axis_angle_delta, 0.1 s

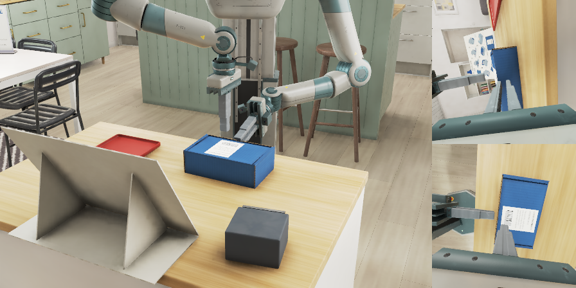R 488 -16 120, 1 0 -100, 94 -34 1, 0. L 449 23 60, 92 -32 -22, -21 7 -98, 13. Base. Camera 1872 182 674, -90 -15 -40, -15 99 -2

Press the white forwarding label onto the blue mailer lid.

right position: -2.1 -5.1 5.2; rotation: 0.19 0.98 0.00 0.5; gripper: 1.8
left position: -3.1 3.9 3.3; rotation: 0.34 0.94 0.00 3.6; gripper: 2.0
base: 0.0 0.0 0.0
